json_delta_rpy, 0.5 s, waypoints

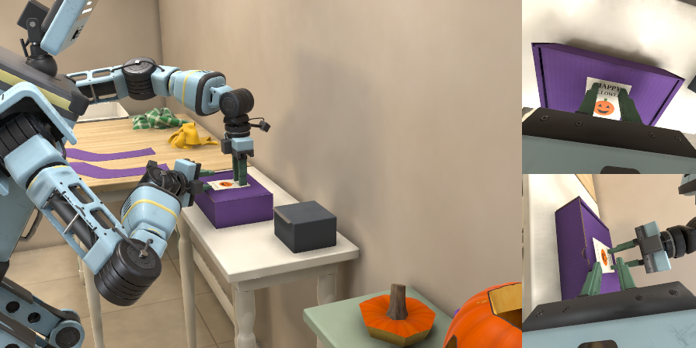R 500 -65 105, 79 58 -21, 26 -1 97, 27. L 600 -35 85, 1 0 -100, -3 -100 0, 36. Base. Camera 89 -1473 584, 35 88 -30, 93 -38 -2

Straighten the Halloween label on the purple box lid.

{"right": {"position": {"x": -3.9, "y": -75.6, "z": 43.7}, "rotation": {"roll": 5.2, "pitch": 6.8, "yaw": 10.9}, "grip": 0.59}, "left": {"position": {"x": -1.0, "y": -0.1, "z": 1.0}, "rotation": {"roll": 0.1, "pitch": 0.4, "yaw": -0.1}}, "base": {"forward": -0.1, "left": 0.0, "turn_left": 0.0}}
